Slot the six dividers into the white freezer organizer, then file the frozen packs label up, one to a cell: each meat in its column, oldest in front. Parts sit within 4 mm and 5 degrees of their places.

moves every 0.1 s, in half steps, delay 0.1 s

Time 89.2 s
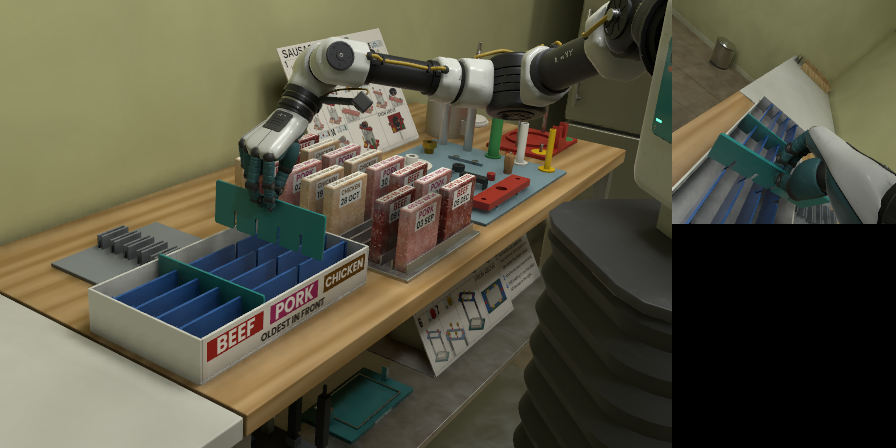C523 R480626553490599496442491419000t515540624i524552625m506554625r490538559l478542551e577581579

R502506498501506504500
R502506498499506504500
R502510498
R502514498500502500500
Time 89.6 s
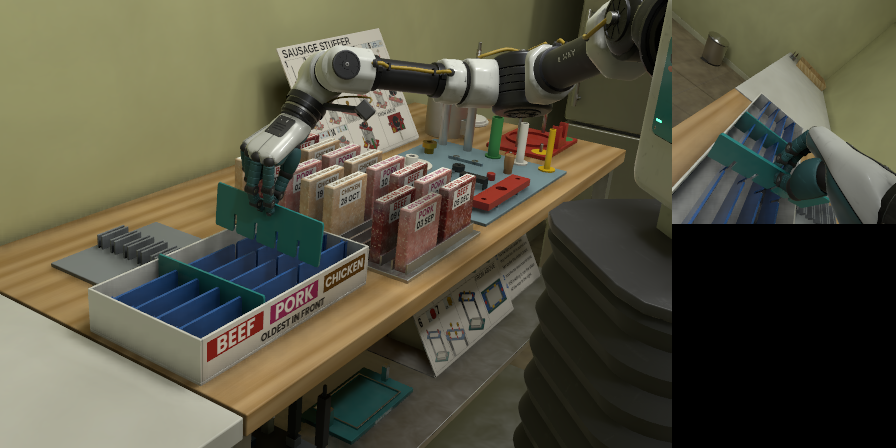C523 R481628553487599496440489421000t515540624i524552625m506554625r490538559l478542551e579581580

R502516498502502500500
R502512498
R503508495500500502500
R503502495
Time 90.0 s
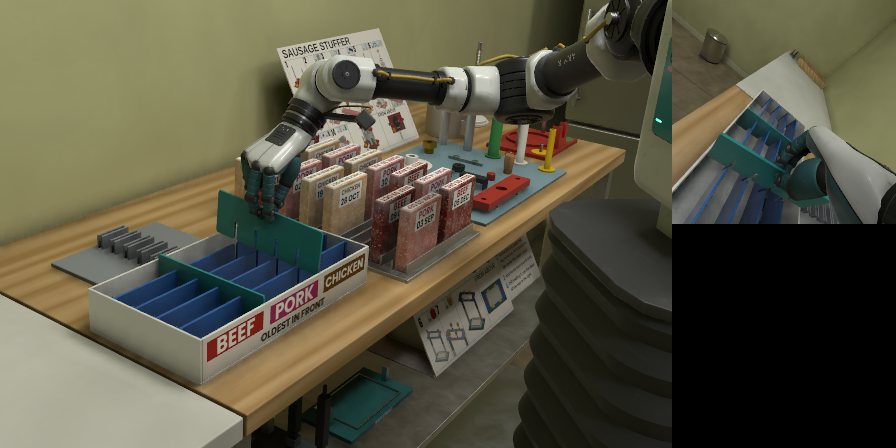C523 R481631553487599497439490422000t515540624i524552625m506554625r490538559l478542551e579583579

R502500498497500496500
R498502500497500494500
R494506501495500493500
R494504501495500493500
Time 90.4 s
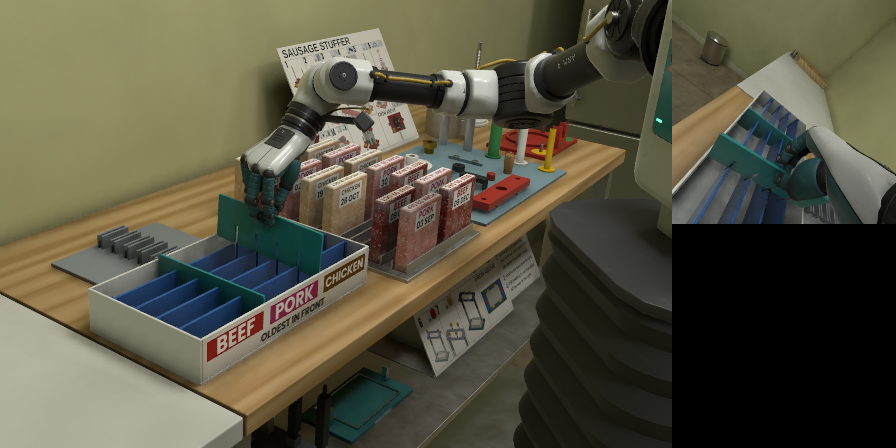C523 R481633553489599495439490422000t515540624i524552625m506554625r490538559l478542551e579584578

hold
R500498498500500498500
hold
hold
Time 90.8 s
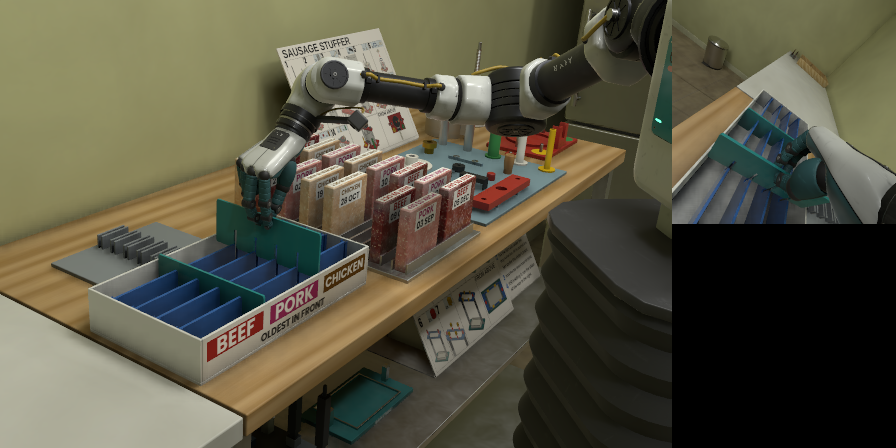C523 R480634553493599493438490422000t515540624i524552625m506554625r490538559l478542551e576587575

R502508498
R502522498
R502534498
R500538498
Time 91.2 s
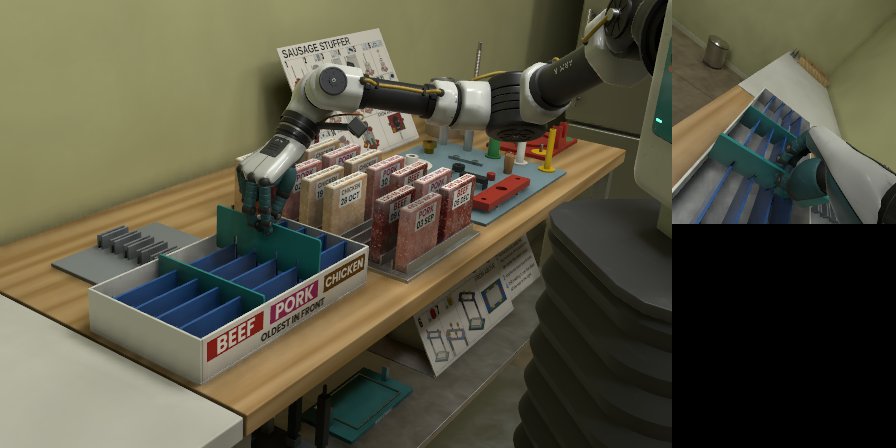C523 R480638553492599493438490422000t515540624i524552625m506554625r490538559l478542551e576590573

R502538498
R502536498
R502528498
R502516498
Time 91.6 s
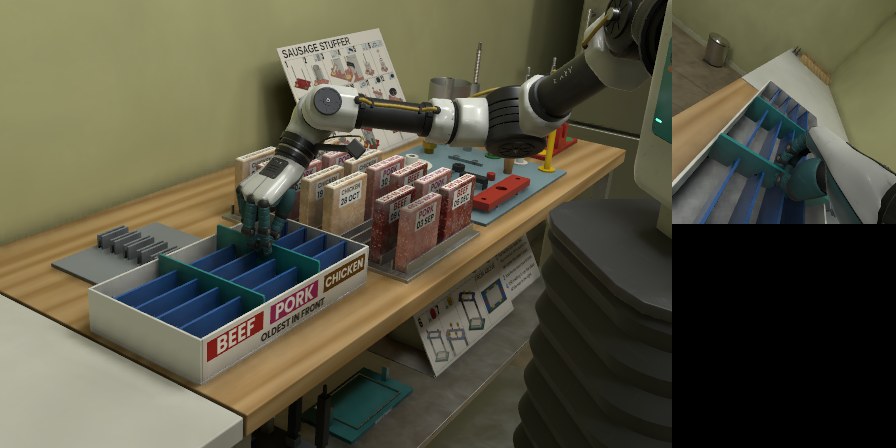C523 R480646553492599493438490422000t515540624i524552625m506554625r490538559l478542551e576595569

R502506498
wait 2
Rt502513496i498494498m500494498
Rt500499500i500499500m500499500
Rt500498500i500502500m500502500
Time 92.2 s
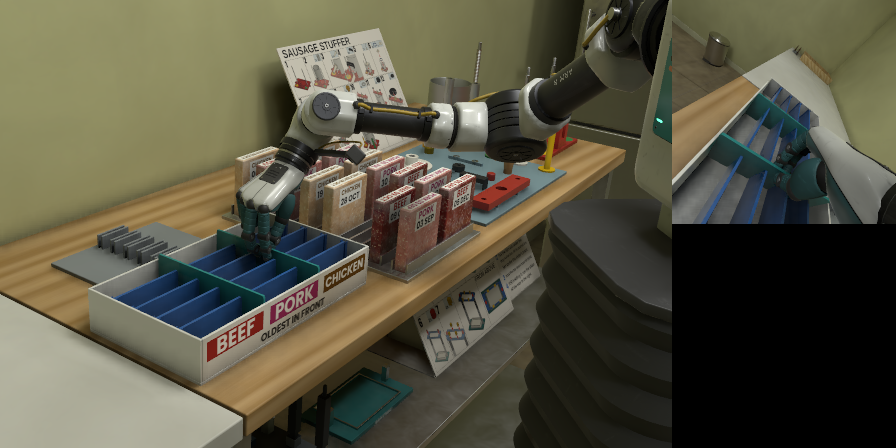C523 R480647553492599493438490422000t515539625i524553626m507554626r490538559l478542551e575595569

Rt500496500i501506501m500504500
Rt500495499i500507499m500507499r500500502l500499501
Ri499507500m500506500l501497503
Rt501498500i499503499m500503500r500501505l500499504
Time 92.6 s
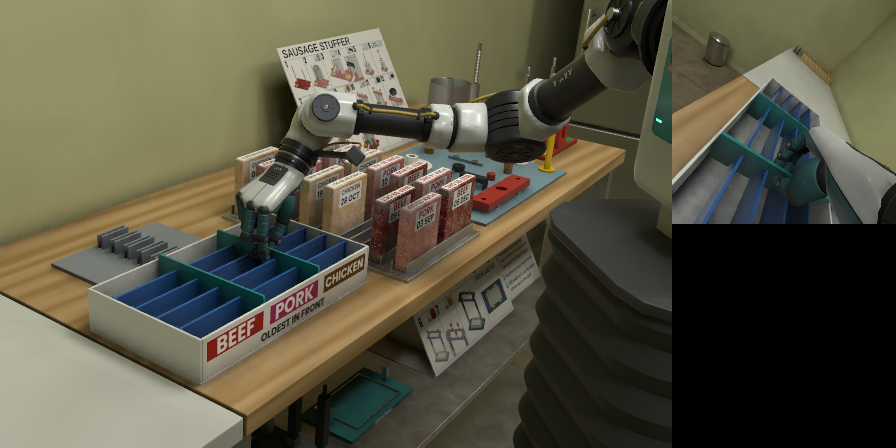C523 R480648553492599493438490422009t514534624i525558626m506559625r490538560l478541551e576595569

Rr500501503l500499503
R502490498l501499506
R502478500r500501502
R500456500
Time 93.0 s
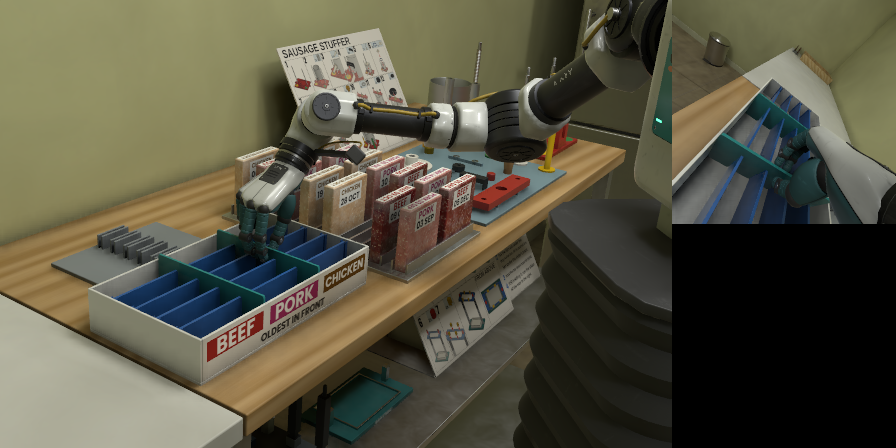C523 R480647553492599493438490422012t515533624i524560625m506561625r490539563l479539557e576595569

R500430498
R502418498r500501501
R502424498r500501501
R502442498
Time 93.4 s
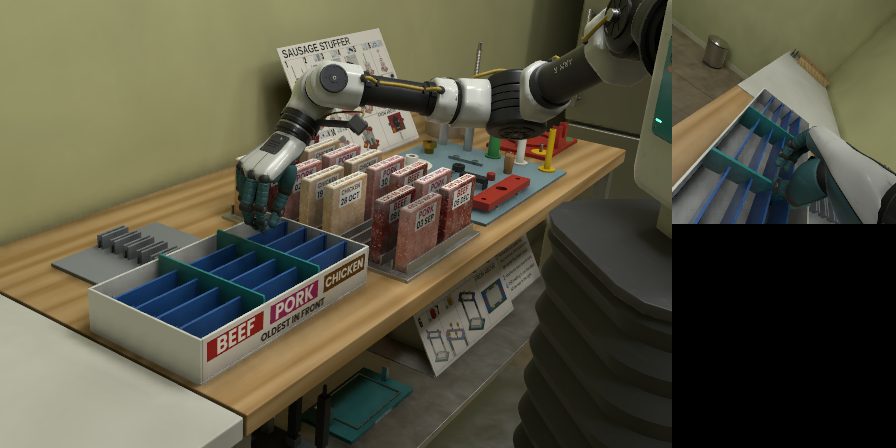C523 R480631553492599493438490422012t515533624i524560625m506561625r490540565l479539559e576585576

R501460496
R501476496
hold
hold
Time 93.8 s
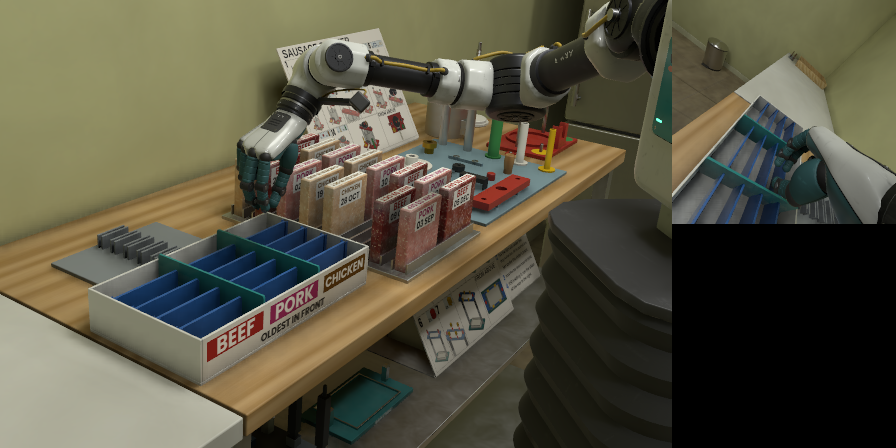C523 R480626553492599493438490422012t515533624i524560625m506561625r490540566l479539559e576582579

hold
Rt500499500i500503501m500499500
Rt499489502i499514503m499493494
Rt499474502i497528503m499482476
Rt500462500i495536499m499485461
Rt501468498i496531496m501493461
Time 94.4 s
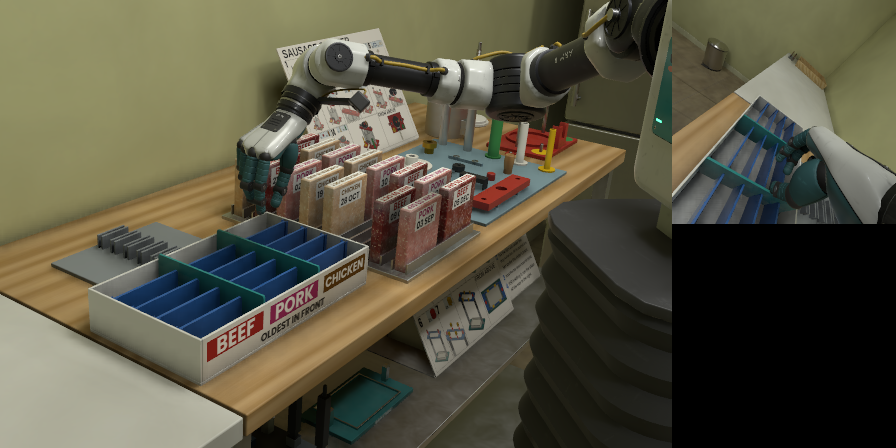C523 R480626553492599493438490422033t514516627i522582629m505547609r490540566l479539559e576582578

Rt501478496i494518495m501499477
Rm501499491
Ri497502499m500500495
hold
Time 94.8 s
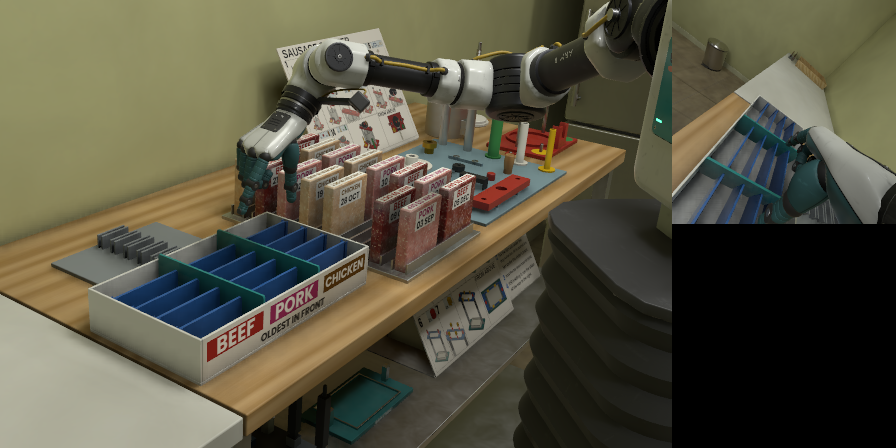C523 R480626553492599493438490422071t515488623i516606624m506543577r490540566l479539559e576582578

hold
hold
hold
R499498508500504500500t500516502i500483502
R497498521500512498500t500517502i500482502
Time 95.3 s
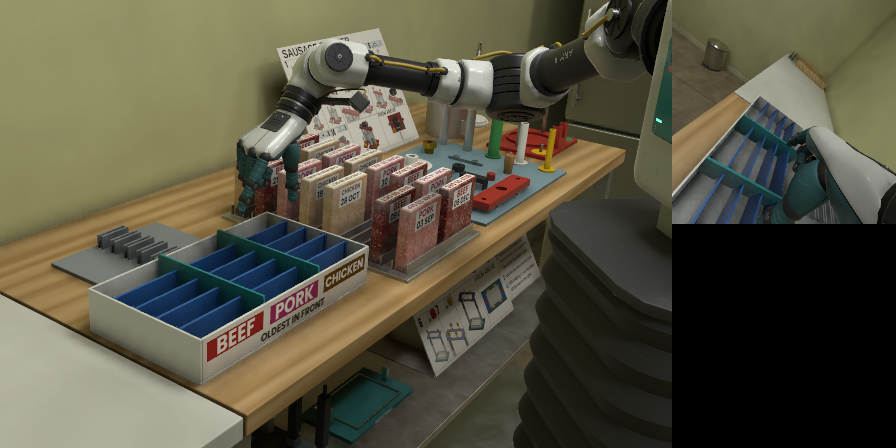C523 R480626553492599493438490423067t515491624i515602625m506544574r490540566l479539559e576582579

R494498537502522498500t500515501i500485501
R490498552502530498500t500510500i500489500
R489500560500534498500t500511500i500489500
R488500565500536498500t500512500i500489500
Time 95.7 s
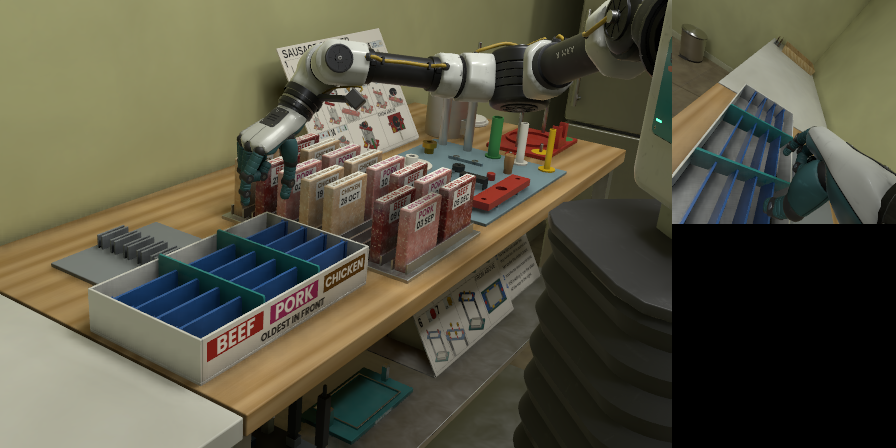C523 R478627564493600494423491437038t515509625i515582626m506544574r490540566l479539559e578577581

R488500565502536498500t500510500i500489500
R488498565501538496500t500509500i500495500
R489500562501538496500t500503500
R490500564502538498500t500504499i500492499m500500499
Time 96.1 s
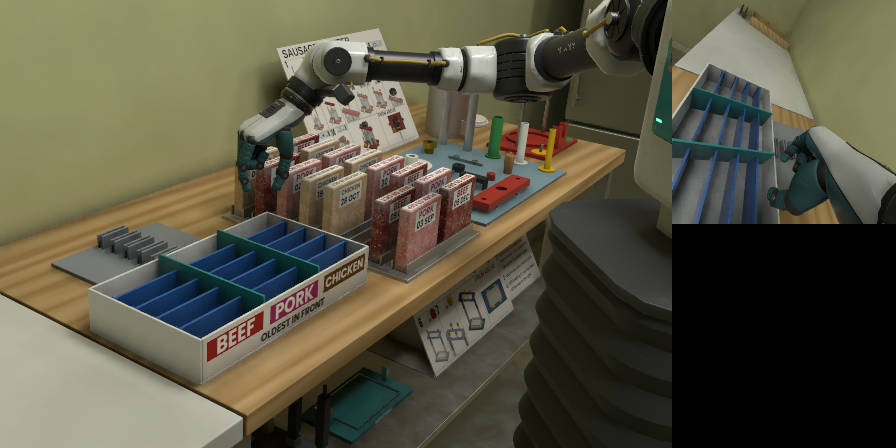C523 R475627578495600496409494460023t515520625i515573626m506544574r490540566l479539559e579575583

R488500565502536498500i500497500m501500500
R488500565502536498500t500509498i500491498m500500499r500500499l500500499
R487500563502536498500t500501500i500502500m500500501r500500501l500500501
R488500565502538498500l500500501
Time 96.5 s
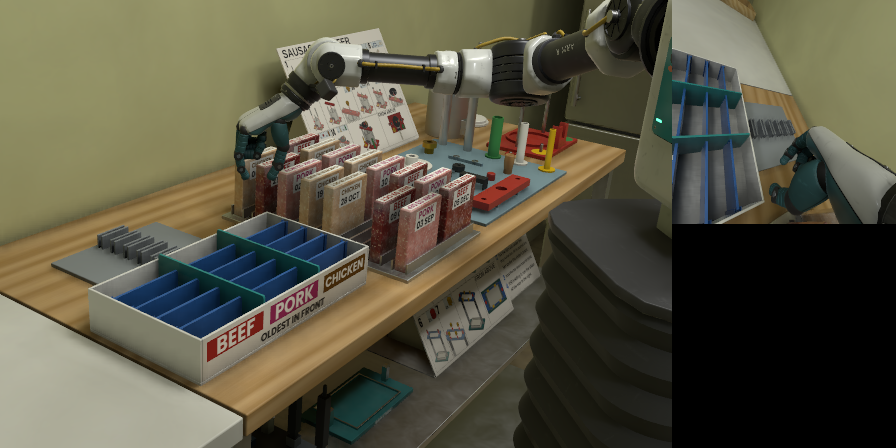C523 R473628593496600498401496485014t515526623i516566625m506543574r490540565l479539559e577577581

R488500565501538496500r500500501
R490500564501538496500
R488498565502536498500l500500499
R489498562504536497500
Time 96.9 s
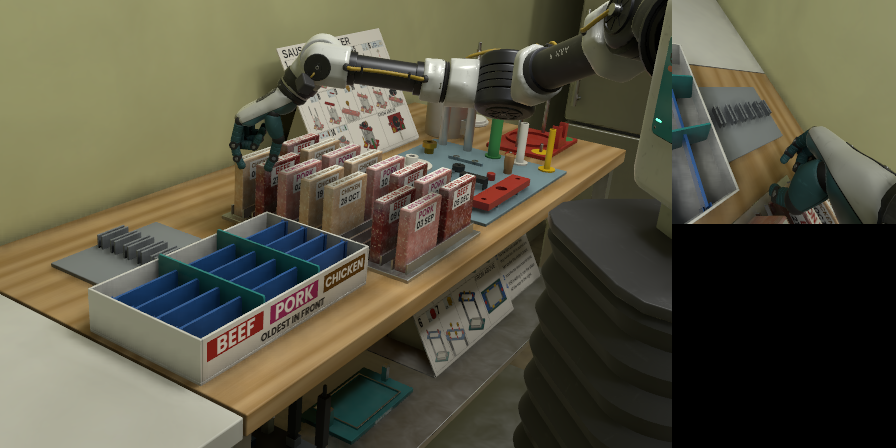C523 R471629605498600498400498509018t515523624i516570625m506543575r490540566l479539560e572581578

R490498554504532497500
R492500544502526498500
R494498529502518498500
R498496516502512498500
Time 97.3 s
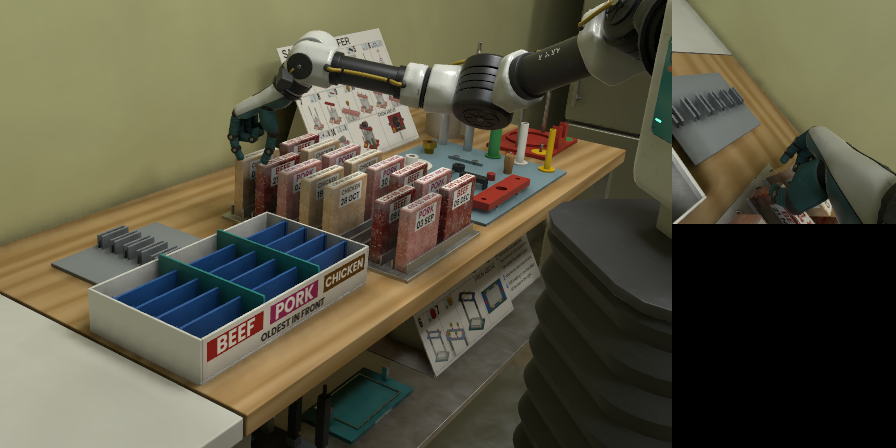C523 R468629617500600499405500532019t515523624i516570625m506543575r490540566l479539559e562583571

R501496506
hold
hold
hold
hold
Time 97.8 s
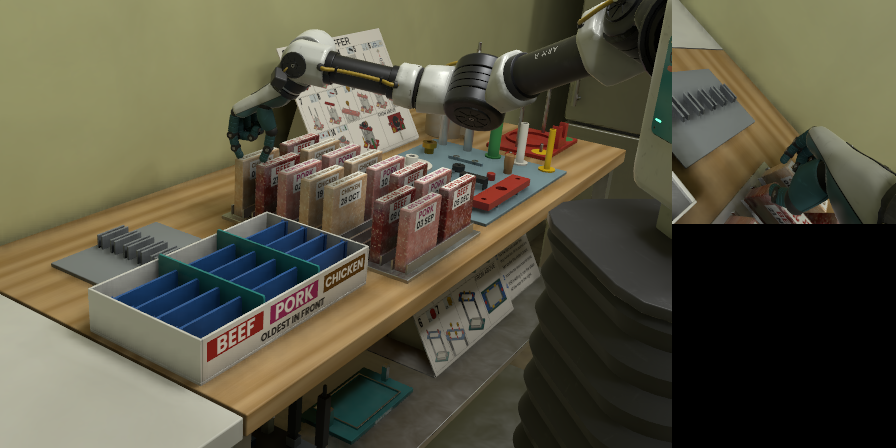C523 R468629619501600500406501534019t515523624i516570625m506543575r490540566l479539559e560583570

hold
hold
R506494497
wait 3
B499501499
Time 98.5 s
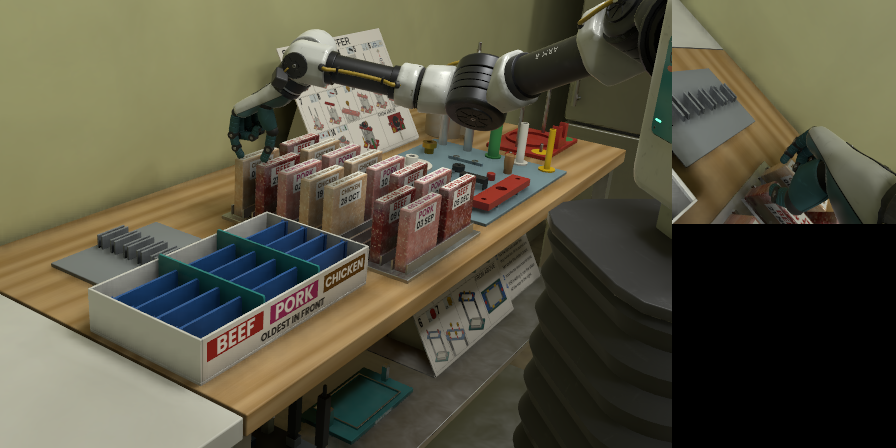C523 R468629619501600500406501534019t515523624i516570625m506543575r490540566l479539559e561583571

B494505492
B484514479
R509492495500500502500 B474523466
B466530456
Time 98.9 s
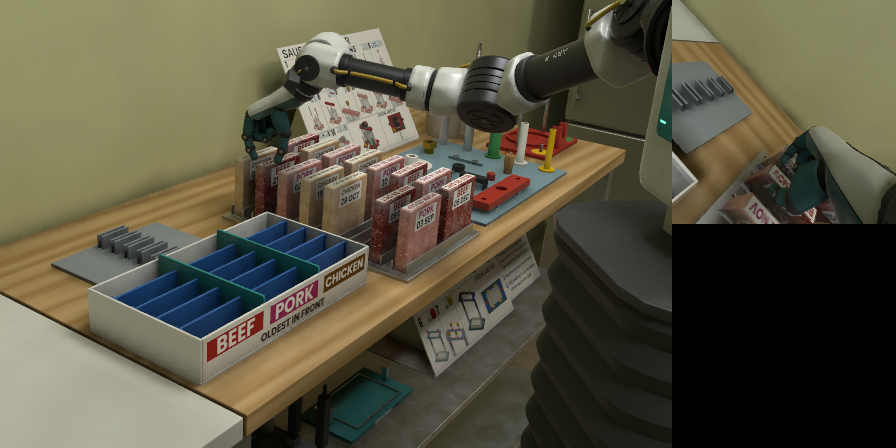C523 R482630623501600499408501539019t515523624i516570625m506543575r490540566l479539559e575583570

B461535449
R511490492 B460536448
B464533452
B470527460
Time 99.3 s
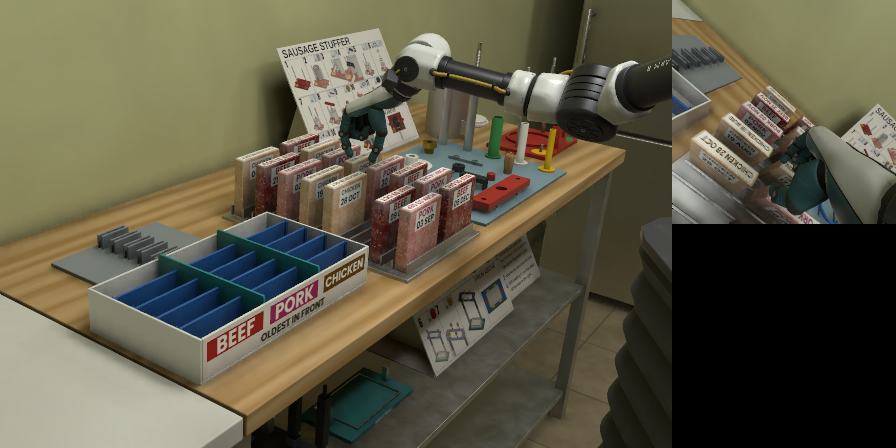C523 R529628626500600500415500552019t515523624i516570625m506543575r490540566l479539559e610583561

B480518473
R489508506 B491508487
R491504505
hold
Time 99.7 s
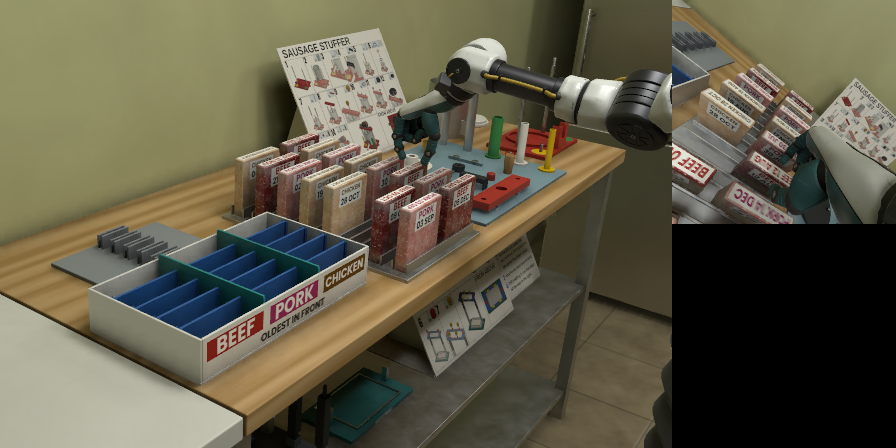C523 R542629626500600500418500557019t515523624i516570625m506543575r490540566l479539559e618582556

hold
hold
hold
hold
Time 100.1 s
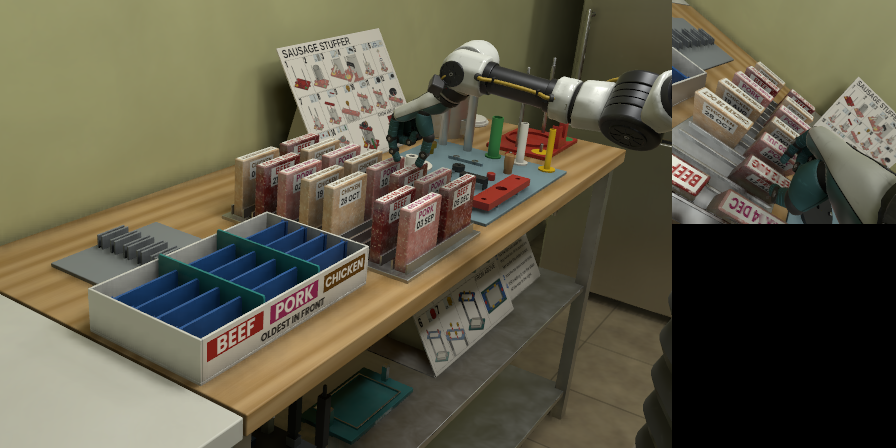C523 R541629627500600500417500556019t515523624i516570625m506543575r490540566l479539559e620583557

hold
hold
hold
hold
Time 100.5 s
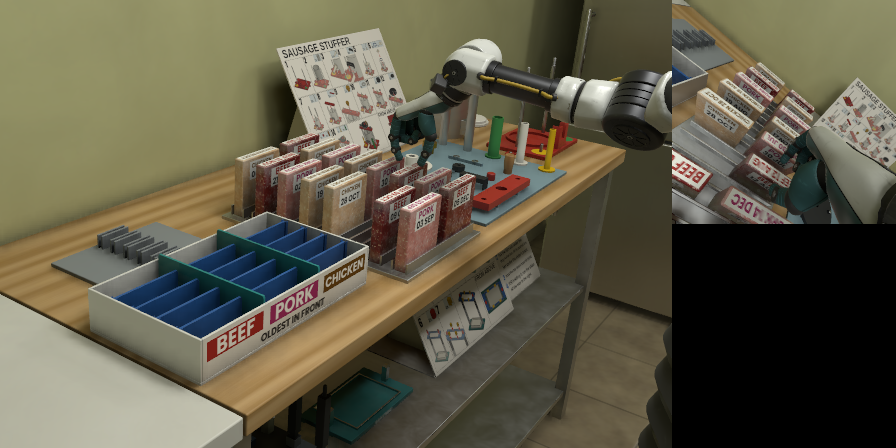C523 R541629627500600500417500556019t515523624i516570625m506543575r490540566l479539559e619583557

R504522499t500505500i500496500
R505544503500502500500
R504540501i499496500
R502516500t499504500i499496500
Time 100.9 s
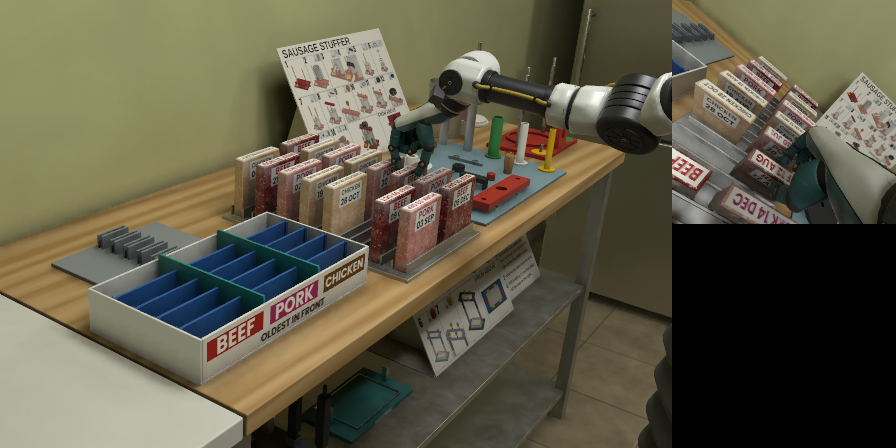C523 R542636628500600499418501557012t515528624i516567625m506543575r490540566l479539559e616584555

Ri500496500
R503498495t500504500i501495500
Rt500499500i500495500
Rt500503499i500496499m500500499r500500499
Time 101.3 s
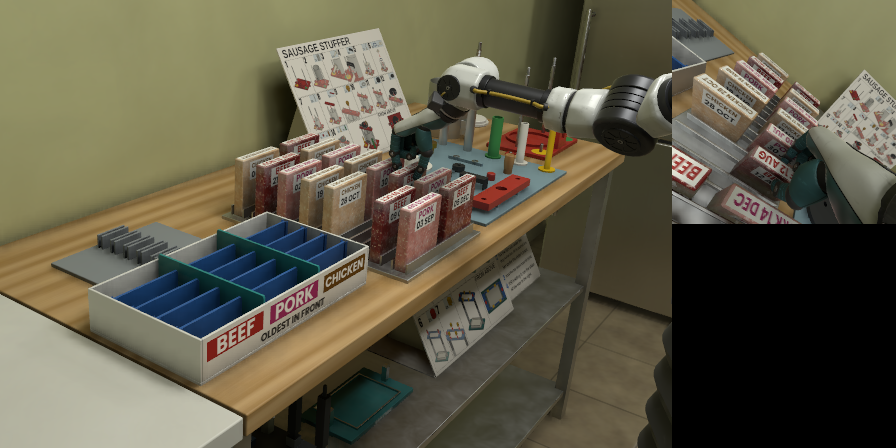C523 R542637628500600499418500557009t515529625i516564626m506543575r490540566l479539559e616584555

Rt501510497i501492497m500500497r500500497l500501498
Rt502516496i502488496l501500497
R501494496i502488496m500500497r500500497l501501497
R501480496t501515496i502487496m500500497r500500497l501501498
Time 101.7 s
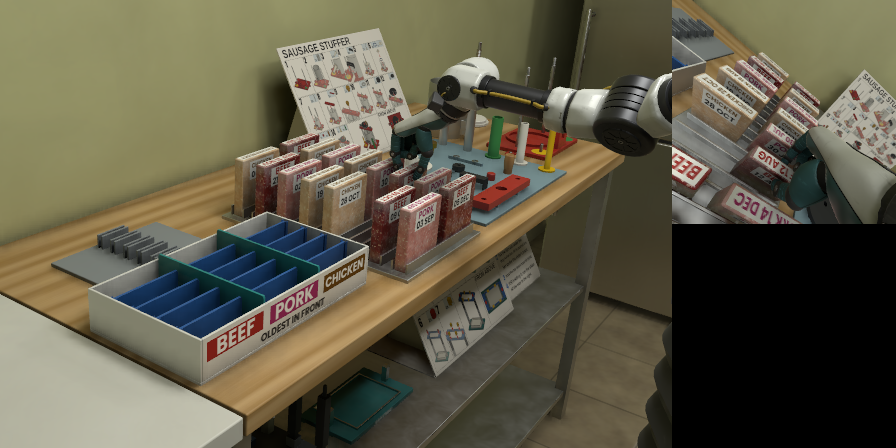C523 R542637628500600499418500557007t515531624i515562625m506544572r490540563l479539557e616584555

R501460496m500500497r500500497l500500498
R504426497m500500497r500500497l500500498
R503398495
R503382495m500500497r500500497l500501498
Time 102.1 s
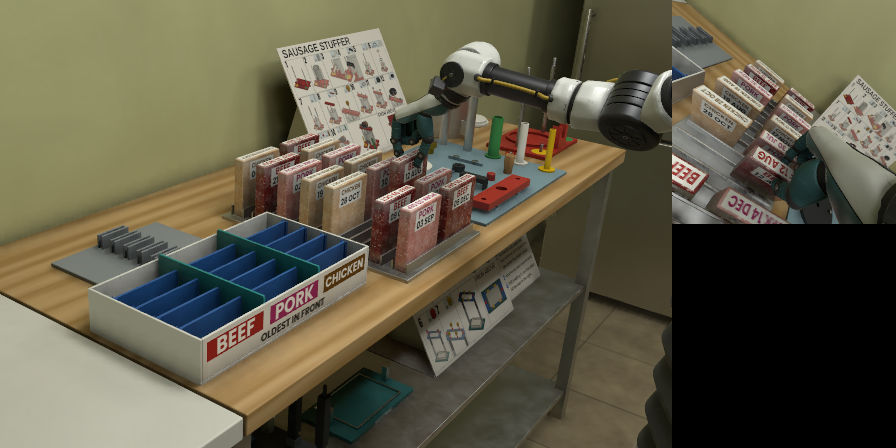C523 R542625628500600500418500557007t515531624i515562625m506544568r491540560l479540554e620581558

R503384493
R496396486m500500497r500501498l500501498
R488416472
R473446445m500500497r499501499l500501498
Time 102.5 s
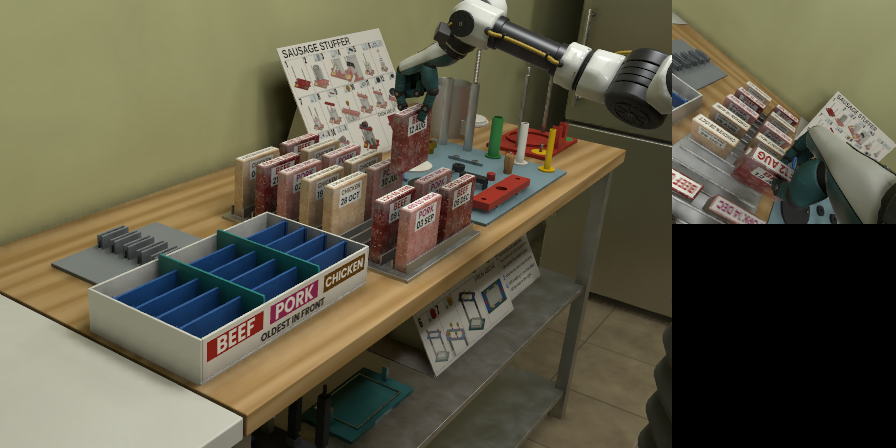C523 R540604625500600500418500557007t515531624i515563625m507544565r491541558l479541552e620575561

R460470423
R451488406
R446494399m500501499r500501499
R444496397
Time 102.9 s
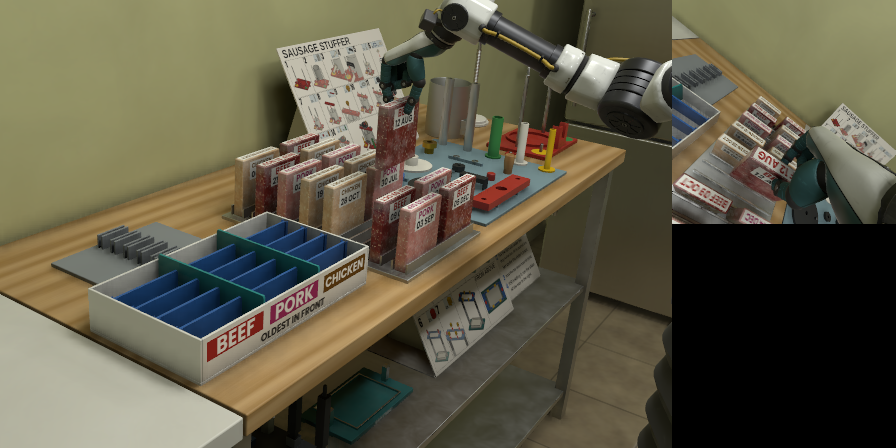C523 R532601611500600500418500557007t515531624i515563625m507544563r490541557l478542551e618578559

R446498399
R446496399
R446496399
R446496397
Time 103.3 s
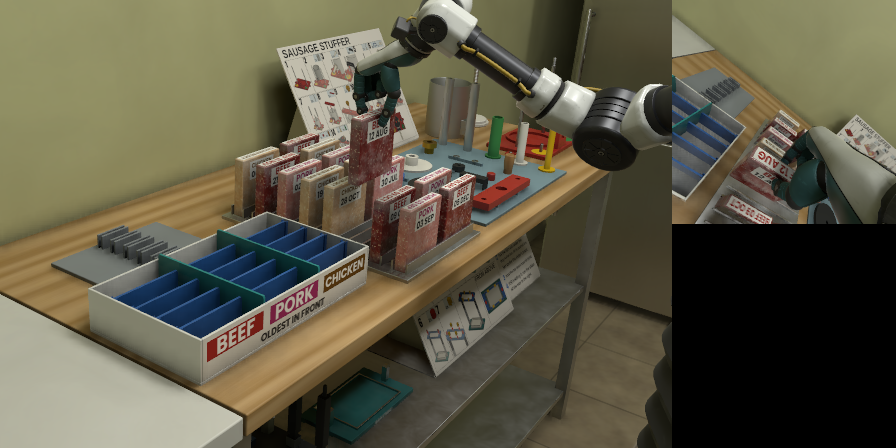C523 R518601587500600500418500557008t515531624i515563625m507545562r490542556l478542551e603590545

R446496397
R446496399
R446496399
R446496399
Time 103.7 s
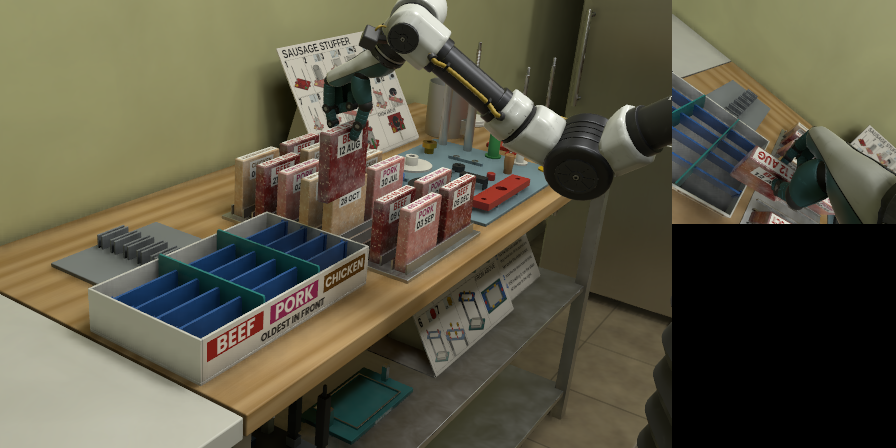C523 R507602569500600500418500557008t515531624i515563625m507545562r490542556l478542551e593594531

R446496399
R446498399
R446496399
R446496399500500500500
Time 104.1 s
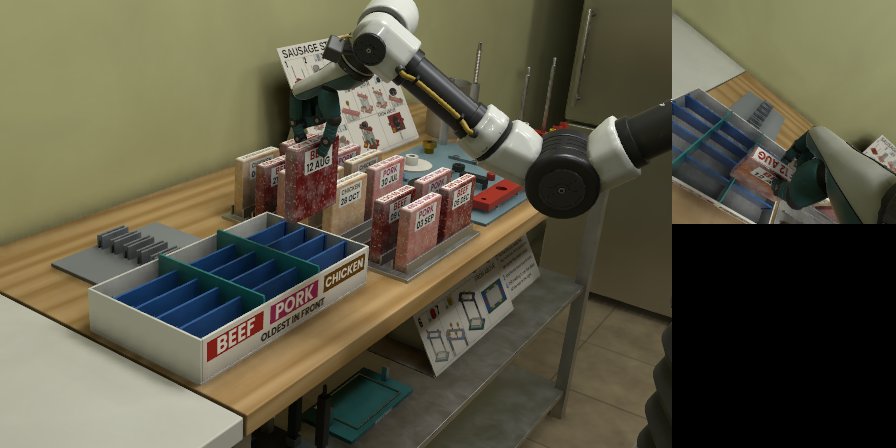C523 R494602545500600499418501557008t515531624i515563625m507545562r490542556l478542551e579594508

R448496399
R448496399
R446496399
R446496399
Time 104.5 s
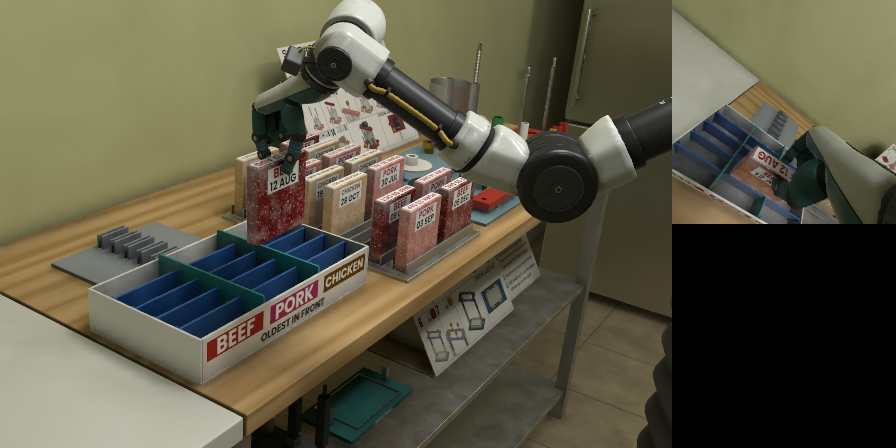C523 R483602527501600499418501557008t515531624i515563625m507545562r490542556l478542551e573590496

R448496401
R454496410
R462496425
R473494445
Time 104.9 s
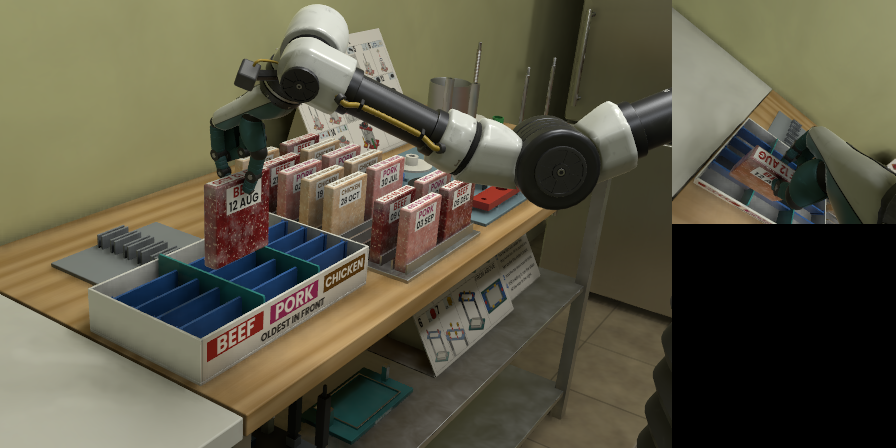C523 R471603506501600500418501557008t515531624i515563625m507545562r490542556l478542551e566579481

R485494466
R496494484
R499494494
hold
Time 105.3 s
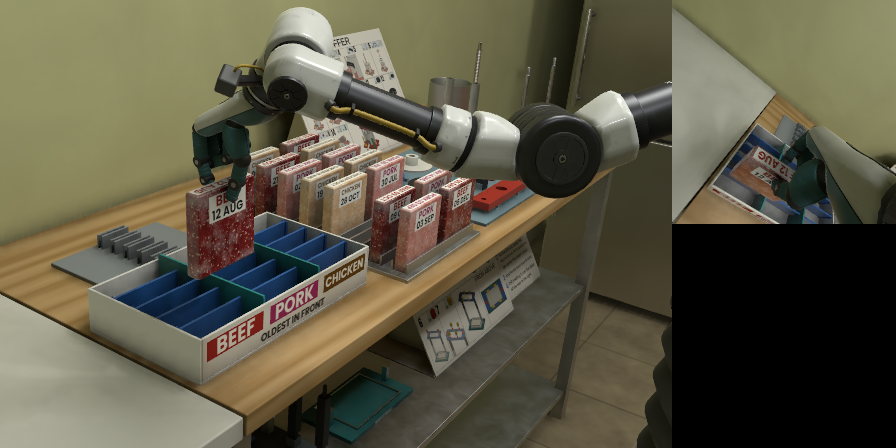C523 R469603502501600500418501557008t515531624i515563625m507545562r490542556l478542551e565576479

hold
R504512497500502500500
R506534497
R506568497
